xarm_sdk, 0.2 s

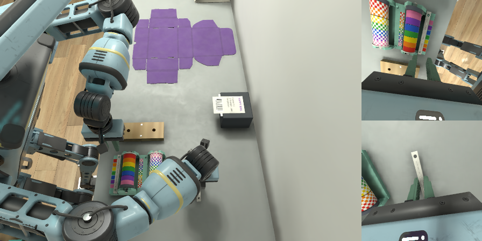R 626 -148 27, 0 10 -100, 100 0 0, 12. L 350 -66 124, 1 -8 -100, -100 0 -1, 24. Base. Camera 574 -431 882, 0 52 -85, 100 -1 -1
right.set_servo_cartesian([626.1, -148.3, 26.7, 179.7, -5.7, 90.3])
right.set_gripper_position(90)
left.set_servo_cartesian([349.5, -65.9, 123.9, -179.7, -4.7, -90.1])
left.set_gripper_position(186)
base.move(0.0, 0.0, 0.0)

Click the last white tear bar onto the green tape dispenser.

right.set_servo_cartesian([614.1, -146.4, 46.7, 179.8, -5.7, 90.3])
right.set_gripper_position(3)
left.set_servo_cartesian([348.1, -19.9, 150.9, -179.7, -4.7, -90.1])
left.set_gripper_position(495)
base.move(0.0, -0.1, 0.0)
